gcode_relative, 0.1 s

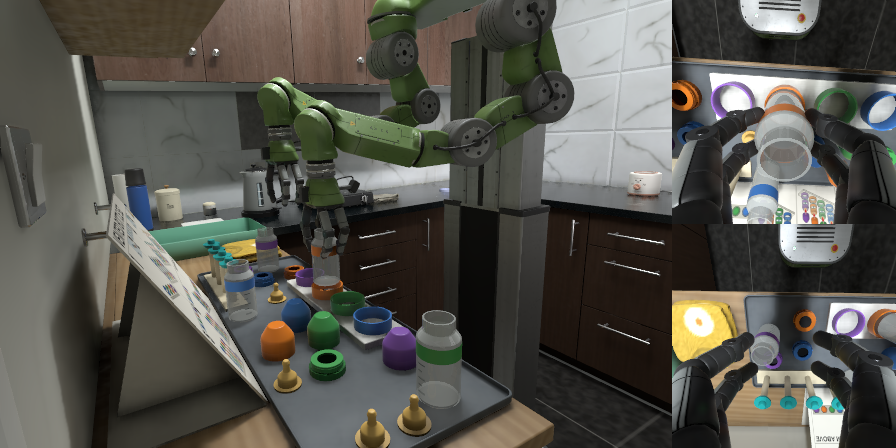R 437 -194 201, 0 0 -100, -3 100 0, 60, tips 18 -38 147, 18 38 146, -18 38 146, -18 -38 146. L 448 45 124, 0 0 -100, -3 100 0, 39, tips 19 28 146, 18 -27 146, -18 -27 146, -18 28 146. Base. Camera 804 759 354, -46 -86 -22, -87 48 -5

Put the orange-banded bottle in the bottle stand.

T1 G91 G1 X13.7 Y-10.6 Z-15.6 A0.0 B0.1 C0.6 S59.4
T2 G91 G1 X0.2 Y-0.1 Z-4.0 A0.0 B0.0 C0.0 S24.5
